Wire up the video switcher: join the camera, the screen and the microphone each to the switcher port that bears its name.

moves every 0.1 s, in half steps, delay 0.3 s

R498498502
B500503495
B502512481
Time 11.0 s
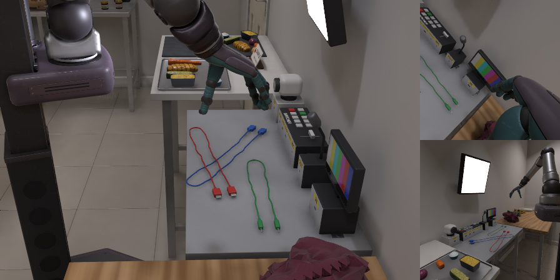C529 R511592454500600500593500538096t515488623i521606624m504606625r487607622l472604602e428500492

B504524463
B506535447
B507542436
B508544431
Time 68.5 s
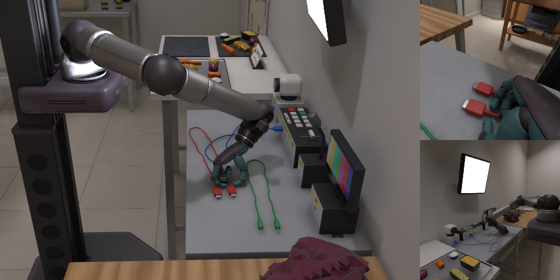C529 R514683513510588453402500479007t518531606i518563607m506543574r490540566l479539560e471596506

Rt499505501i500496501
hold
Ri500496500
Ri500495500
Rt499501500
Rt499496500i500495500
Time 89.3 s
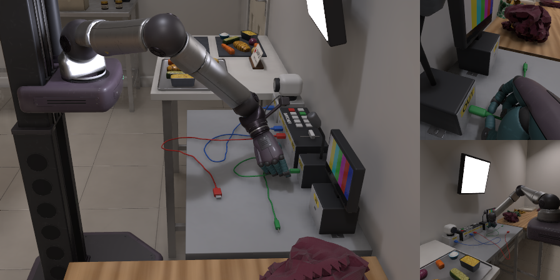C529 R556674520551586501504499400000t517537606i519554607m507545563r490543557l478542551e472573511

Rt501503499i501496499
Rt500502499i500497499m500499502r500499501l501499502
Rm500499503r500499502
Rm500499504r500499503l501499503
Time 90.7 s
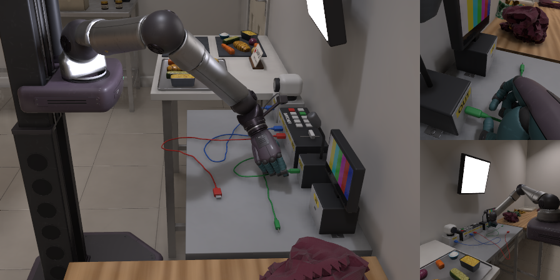C529 R553672520551586501503499400006t518532606i518562608m506545571r490541564l479539559e470570510

R445510414534548521500
R452518427531542518500m500499501
R466520450521530512500m500500501
R482512473512516508500m500500501
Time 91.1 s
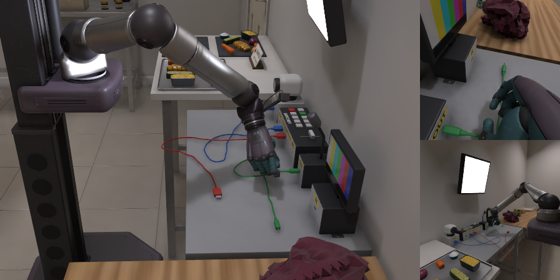C529 R546668511544590502486509401007t518532606i518563608m506544573r490540566l479539560e464566505

R491506490
hold
hold
hold
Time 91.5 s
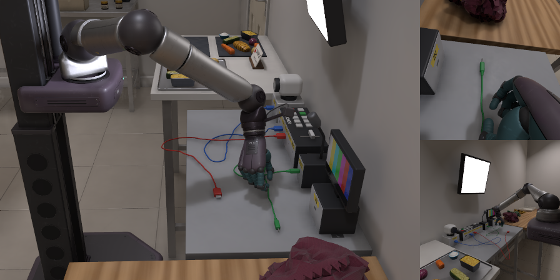C529 R540672501537593507466521408007t518532606i518563608m506544574r490540566l479539560e459569499

R516510496498500500500
R533522490
R544534486498502500500
R542538484
R528534489
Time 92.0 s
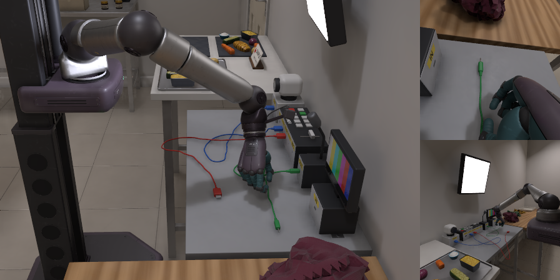C529 R540672501536593508465521409007t518532606i518563608m506544574r490540566l479539560e460569499

R515528493498500498500
R502520498
R487516499e496516493
R467508499e482500484
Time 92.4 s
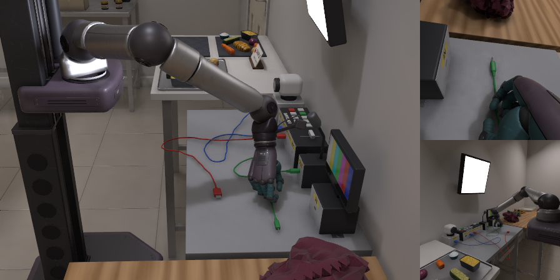C529 R547679498536593507464520409007t518532606i518563608m506544574r490540566l479539560e466578502

R446502498
R425498497
R415496497
R423490497
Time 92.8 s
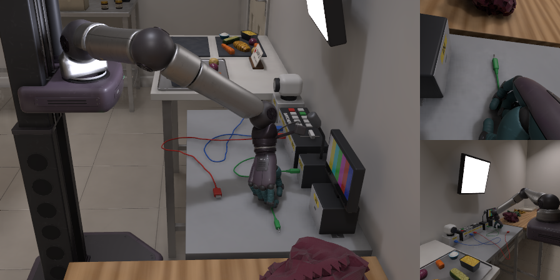C529 R545682498536593506464520409007t518532606i518563608m506544574r490540566l479539560e463578500

R442478497
R468458495498506500500
R486442491496516499500
R500432484489532496500
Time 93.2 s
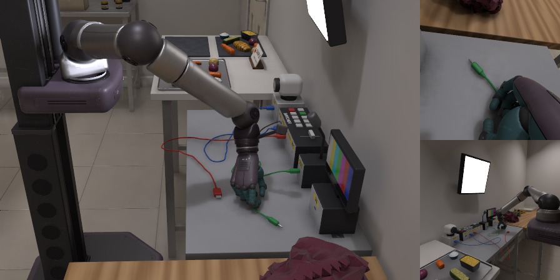C529 R532681497537593506464520409007t518532606i518563608m506544574r490540566l479539560e456572496

R504436474485548495500
R509456469481558496500e539506528
R510480465479564499500e550530530
R510504463478566501500
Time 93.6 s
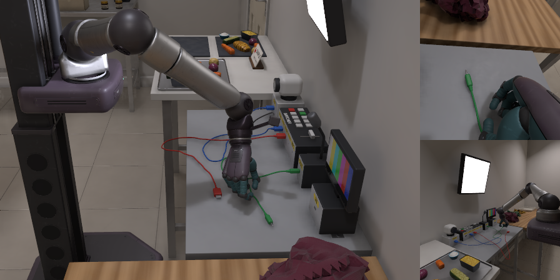C529 R529673495537593501457518411007t518532606i518563608m506544574r490540566l479539560e455567497

R510518461478564503500
R508528463479560505500
R507530468481554504500
R503528479486538503500
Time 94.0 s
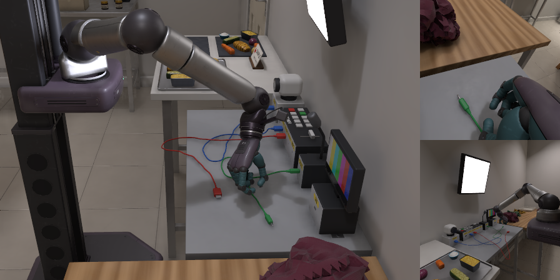C529 R531668488535591477429510430007t518532606i518563608m506544574r490540566l479539560e462569502

R502520489492522502500
R499512496
hold
hold
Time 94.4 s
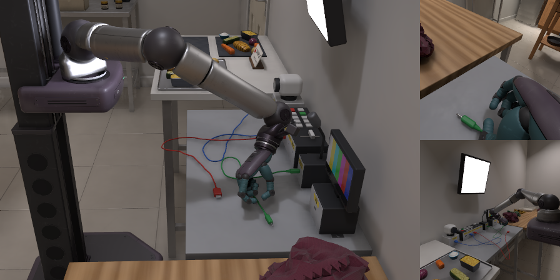C529 R532674481521588457409500458007t518532606i518563608m506544574r490540566l479539560e473583509

hold
R508504506500498500500
R517512512500496500500
R523520511
R522526505500496500500
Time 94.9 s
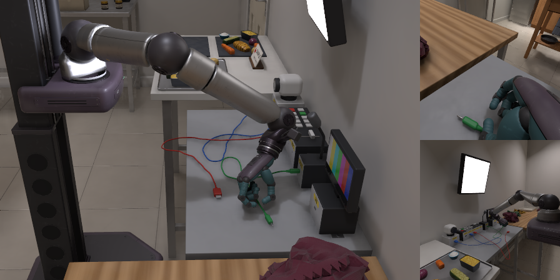C529 R532675481520588456409500459007t518532606i518563608m506544574r490540566l479539560e473584510

R512528497
R507524494
R501522496
R500518498
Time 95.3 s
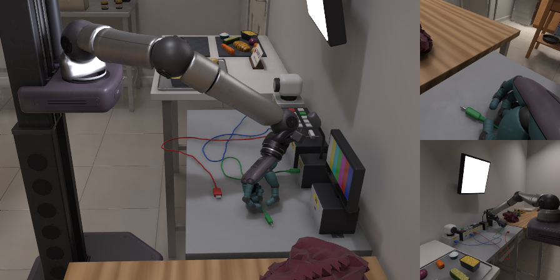C529 R536678482520588456409500458007t518532606i518563608m506544574r490540566l479539560e476588513

R500514498
R500510498
hold
hold
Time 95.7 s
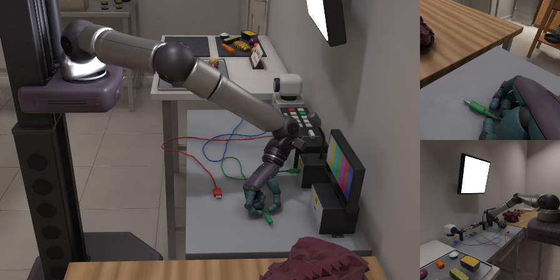C529 R537682482520588456410500457007t518532606i518563608m506544574r490540566l479539560e477591513

R498502500
hold
Rt500499501
hold
Rt499504501i500495501
hold
Rt500504500
Ri501495500
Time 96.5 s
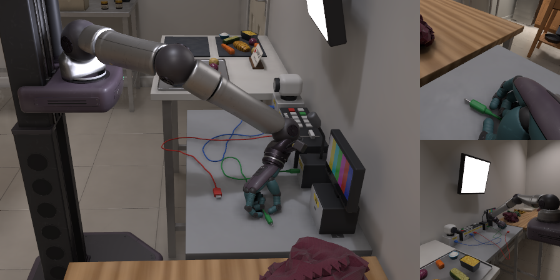C529 R537683481520588456410500457007t518532606i518563607m506544574r490540566l479539560e477592514

Ri501495500
Rt500497500i501495500
Rt500498500i500499500
Rt500502499i500497498m500500499r500500499l500500499
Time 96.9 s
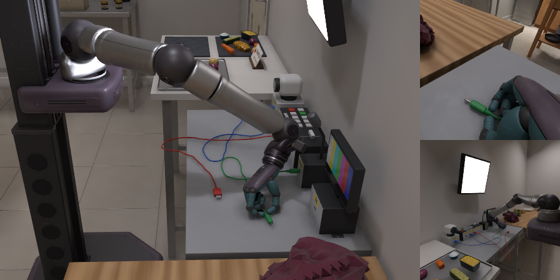C529 R537683481520588456410500457000t518536606i518558608m506544574r490540566l479539560e477592514

Rt500505498i500496497m500500497r500500497l501500497
hold
Rm500500497r500500497l501501497
Rt500504499m500500497r500500497l501500497
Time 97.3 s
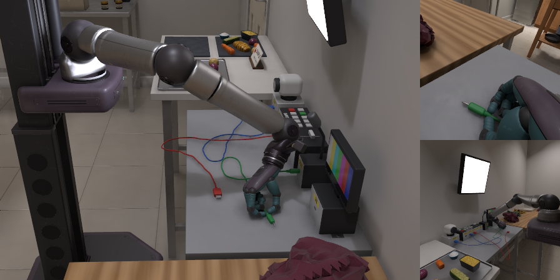C529 R537683481520588456410500457000t518535606i519554607m506544574r490540565l478539559e477592514

Rm500500497l500500498
Ri501496499m500500497r500500497l500500498
hold
Rm500500497r500501497l500501498
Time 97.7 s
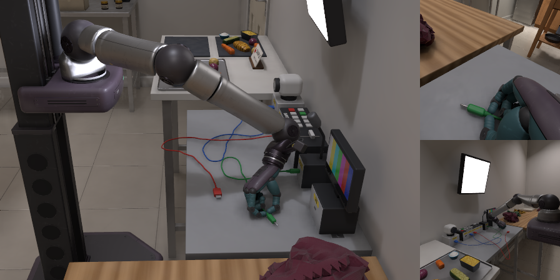C529 R537683481521588456410500457000t518536605i519553607m506544570r491540562l479540556e477592514

R498500500
R498490500m500500497r499501498l500501498
R497476505500498500500
R499456525500488500500m500501498r499501499l500501499
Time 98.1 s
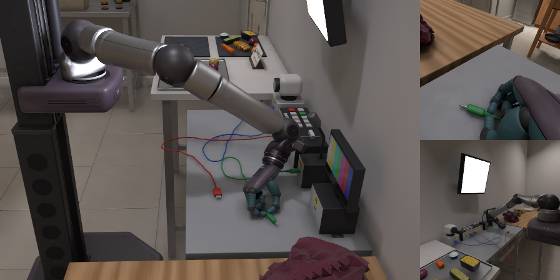C529 R537683481521588456410500457000t518536606i520553607m507544567r491540559l479540553e477592514

R499442549500476500500t500503499i500498499m500501500r500502500l500501500
R502438582500458500500m500500502r500501502l500500502
R502446608500446500500m500499503
R502464627498436500500i500497499r500499502l501499502e494432512
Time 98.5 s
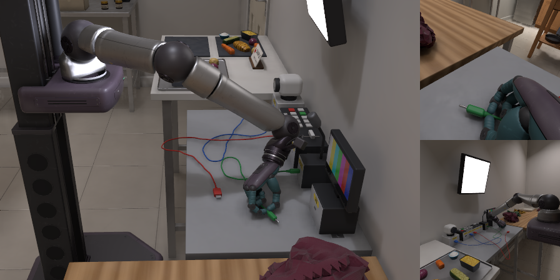C529 R537680482521588457410500456000t518536606i520553608m507544564r490541557l478541551e476589513

R502484635500432500500
R505500638500428500500t500504499i500496498
R505508638500428500500t500505498m500501499r500501499l500500499
R505514638500428500500t500504498i501496498
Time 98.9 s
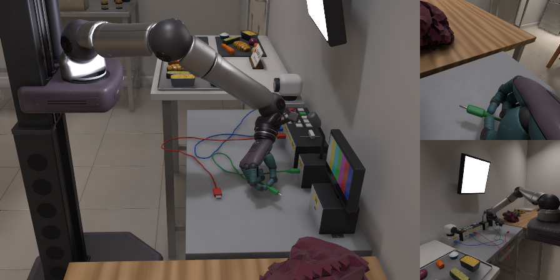C529 R538671498532588464426500432000t518536606i519553608m507544566r490542559l478541553e474575513

R504514636500430500500t500503499i500497499e518488533
R507514630500432502500m500500501r500500501l500500501e517494531
R511510619500438502500m500499502e517498529
R520506588500454500500i501497498r500499502
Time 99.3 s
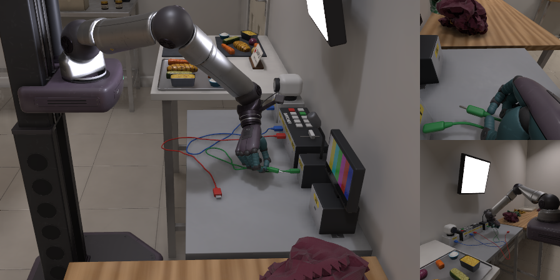C529 R540672522544587480460499408000t517536606i519553608m507544566r490542558l478541553e476569518

R527504557500472500500
R529502526502486500500
R523502511
R513500501
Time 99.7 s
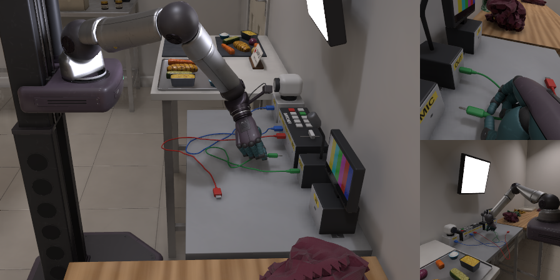C529 R542674544548588497496499400000t517536607i519553609m507544567r490542560l478541554e479568523

hold
hold
hold
hold
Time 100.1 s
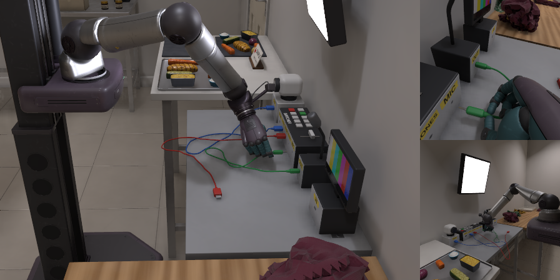C529 R546675547548588501502500400000t517536607i519553608m507544567r490541560l478541554e480569525

hold
hold
R498498498
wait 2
R502498500500506498500
R508496500500510498500
R513496501500510498500
R513496501
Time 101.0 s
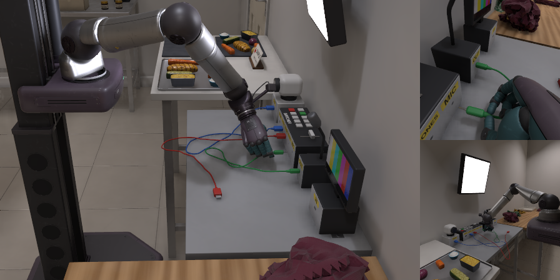C529 R547675547548588500502500400000t517536607i519553608m507544567r490541560l478541554e480569525

R513496501
R512496499
R508498500
hold
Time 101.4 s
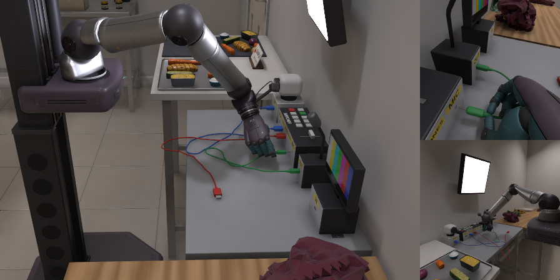C529 R549674547548588498497499400000t517536607i519553608m507544567r490541560l478541554e481570526

hold
hold
R504498499
R508498500
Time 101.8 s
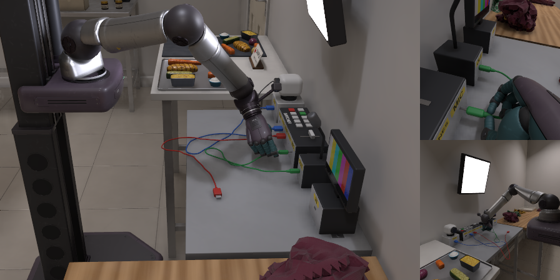C529 R550674547548587498497499400000t517536607i519553608m507544567r490541560l478541554e482571527

R513498501
R513498503
R515496503500500498500t502504498i500496498
R517496502r500500499
R517498502t502505498i501495498m500501499l501500499
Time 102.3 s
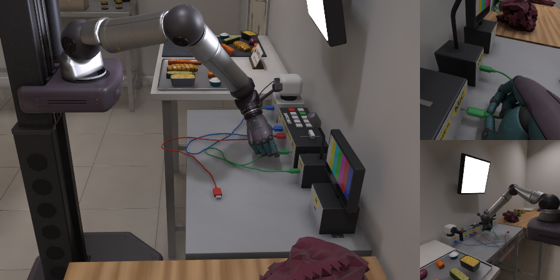C529 R551674547548588498497499400000t516536607i519553608m507544567r490541560l478541554e482571527

R517498502m500501498r500501498
R521496503t502506497i501494497r500501498l500501498
R524496505m500500497r500501498
Rr500501498l500501498
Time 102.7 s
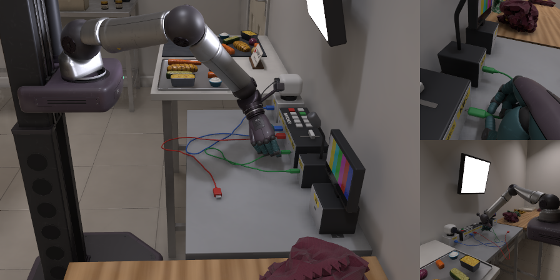C529 R553674547549587498497499400000t516536607i519554608m507544567r490541560l478541554e482572528

hold
hold
R511496502
R506496501
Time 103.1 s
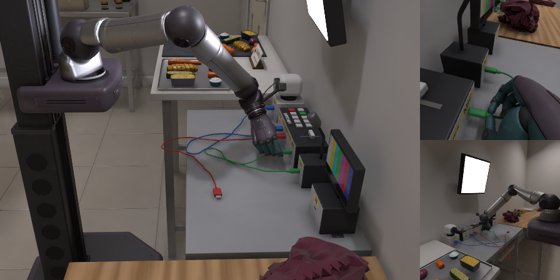C529 R554674547548587498497499400000t516536607i519554607m507544564r490542557l478542552e483572529

R502498500
R498498498
R494498499
R492498500
hold
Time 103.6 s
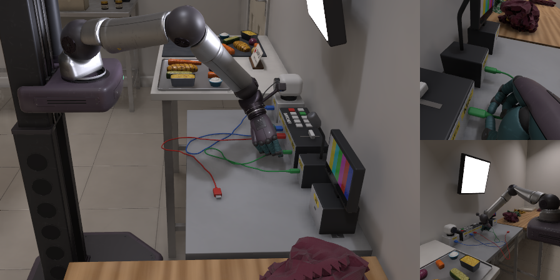C529 R554674547549587498497499400000t516536607i519554608m507544563r490543557l478542551e483572528

Rt502504498i501496498
Rt501504498m500500501r499500501l500499501
Rm500500502l500499502
Rt501505498i501495498
Rt501506497l501500500
R496498499t501505498i501496498r500499500l501500500
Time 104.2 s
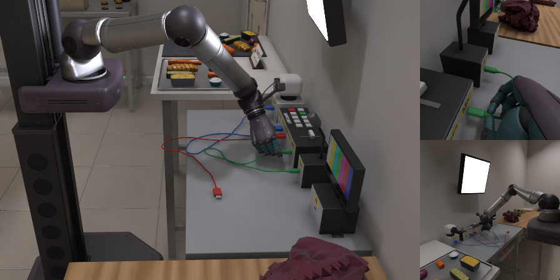C529 R553674547549587498497499400000t517536607i519553608m507544565r490543558l478541552e483571528

R498496498t501501498i500502499m500499504r501498503l501499502
R494492499t500497499i499508499m500500506r500499503l500499503
R489484498t500495500i499509499m500500506r500499507l501498504
R483476496500504500500t500495500i498508500m500500506l501498503
R473466492500510500500t500498500r500499505l501499503
R459466483500522500500r500500502l500500502e487480487
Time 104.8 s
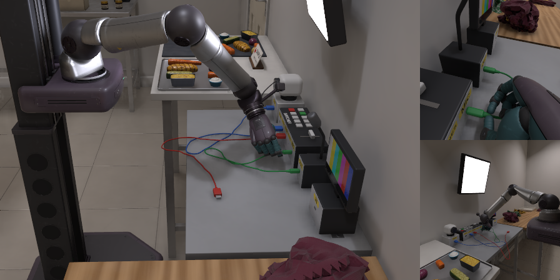C529 R553673547549587498497499400001t518535606i519557607m507544570r490541561l478540555e482571528

R444474470500536500500r500500501
R433484458500550500500i500499500l500500501
R428492453500560500500l500501501
R425496449500564500500
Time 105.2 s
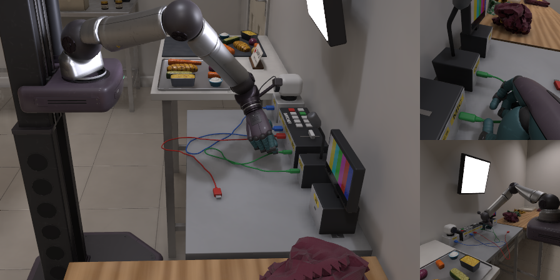C529 R549669546549587495492499400007t518531606i518563608m507543574r490540566l479538558e481567527

R422500448500566500500
R422502446502566500500
R422504448502566500500e487518468
R424508448500566500500e483522461
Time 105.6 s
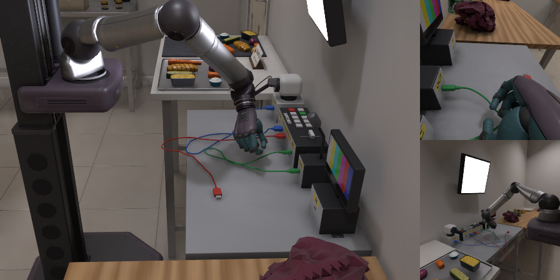C529 R537667538545587481462499408006t518531606i518562608m507543575r490540566l479539559e479567524

R424512448500566502500e483524463
R424516446500566502500e481522461
R424518446500566500500e476520458
R427518449500562500500e474522457
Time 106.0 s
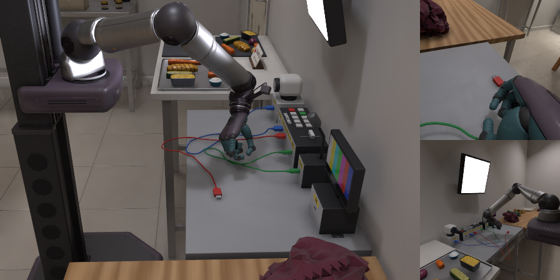C529 R524668528535587466429500429006t518531606i518562608m507543575r490540566l479539559e477569519

R432520452500558500500
R446522463500546500500
R466520475500530500500
R483514489
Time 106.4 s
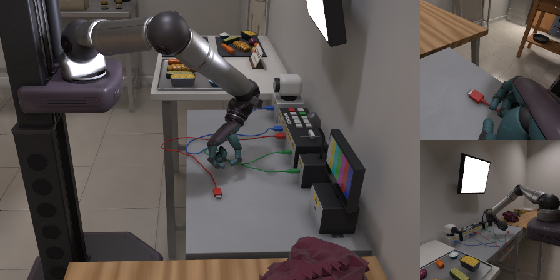C529 R509671518517587454406500465006t518532606i518562608m507543575r490540566l479539559e472574510

hold
hold
hold
hold
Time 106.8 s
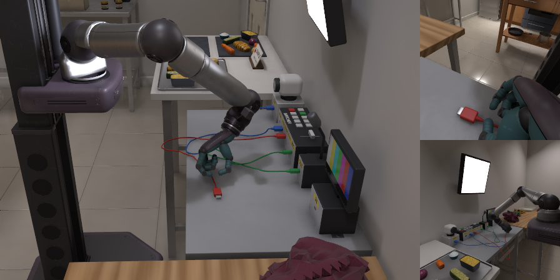C529 R504675513509587452402500481006t518532606i518562608m507543575r490540566l479539559e470576507

hold
R498500502
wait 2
R500506498500502500500
R503512493
R504522489502504500500
R505526485502506500500
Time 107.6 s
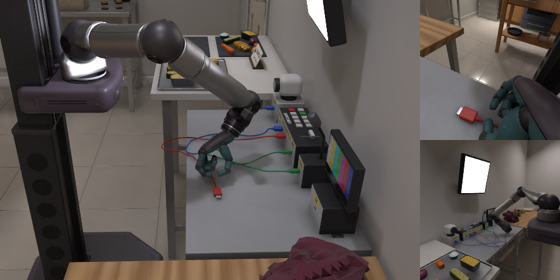C529 R504675514509587452402500481006t518532606i518562608m507543575r490540566l479539559e470576508

R503528487
R502526489500504500500
R501522494
R499518496
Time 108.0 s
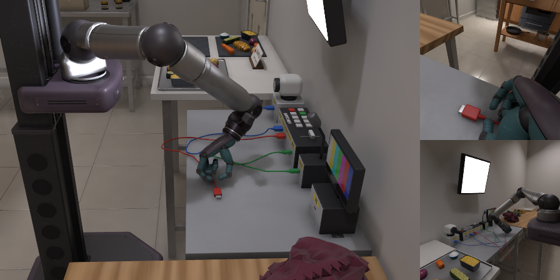C529 R504678512508588453401500483006t518532606i518562608m507543575r490540566l479539559e471578507

R500512498
R500508498
hold
R498504500
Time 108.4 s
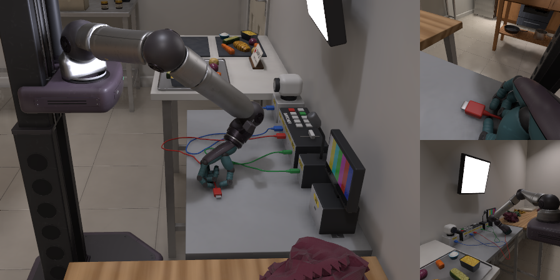C529 R505683510507588453401500485006t518532606i518562608m507543575r490540566l479539559e471582508

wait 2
Rt499504501i500496501
hold
Ri500496500
Rt500502500i501495500
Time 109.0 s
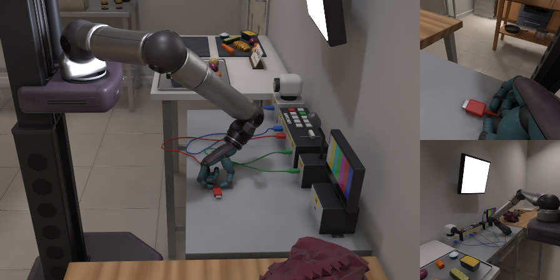C529 R505683510507588453401500485005t518532606i518562607m507543575r490540566l479539559e472582508

hold
Rt499497500i500496500
Ri500496500
Rt499498500i500500501
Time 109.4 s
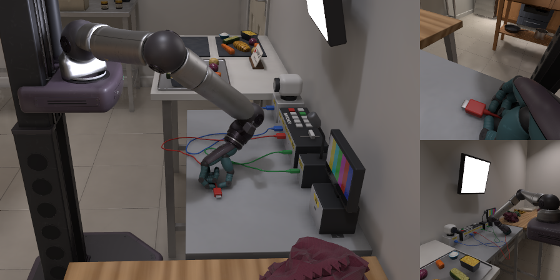C529 R505683511507588453401500485000t518536606i519556607m507543575r490540566l479539559e472582508

Rt499502499i500499499m500500498r500500499l500500499
Rt500504499i501498499m500500497r500500497l501500497
Rt500504499m500500497
Rt500504499i500497499m500500497r500500497
